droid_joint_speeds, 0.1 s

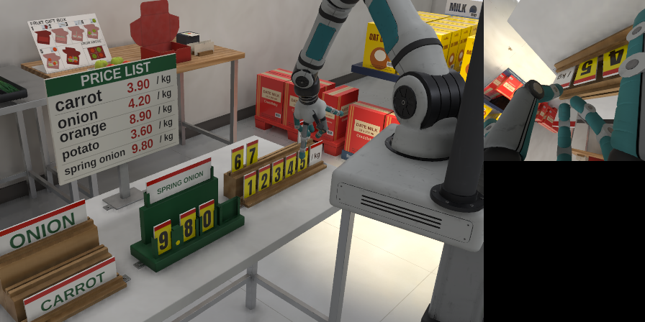R joints 34 42 106 -54 25 23, 498 -396 173, 4 -44 -90, 99 -12 10, 18, tips 0 -17 147, 112 -36 130, 10 14 147, -10 14 147, -109 -35 133. Torso joints 867. Base. Camera -180 1033 809, 50 -75 -43, -82 -57 2

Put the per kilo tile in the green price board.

[0.21, 0.39, -0.52, 0.19, -0.02, -0.41, 0.88, 0.000, 0.000, 0.000, 0.000, 0.000, 0.000, 0.000, 0.000, 0.000, 0.000, 0.000, 0.000, 0.000, 0.000, 0.000, 0.000, 0.000, 0.000, 0.00]
